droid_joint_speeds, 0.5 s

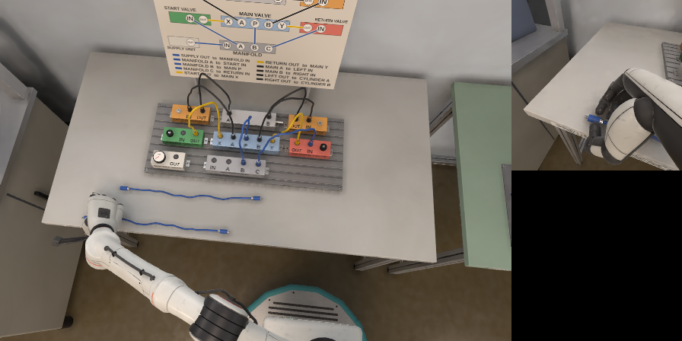R joints -68 53 66 -56 32 105, 429 793 -1, -7 51 -86, 100 6 -5, 7, tips 24 46 154, 25 87 156, 9 61 106, -14 57 94, -30 55 85. Torso joints 469. Base. Camera 232 213 1230, 32 4 -95, 10 -99 0

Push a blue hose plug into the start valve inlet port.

[0.00, 0.00, 0.00, 0.00, 0.00, 0.00, 0.99, 0.000, 0.008, 0.000, 0.000, -0.009, 0.001, 0.000, 0.000, 0.000, 0.000, 0.000, 0.000, 0.000, 0.000, 0.000, 0.000, 0.000, 0.000, 0.000]
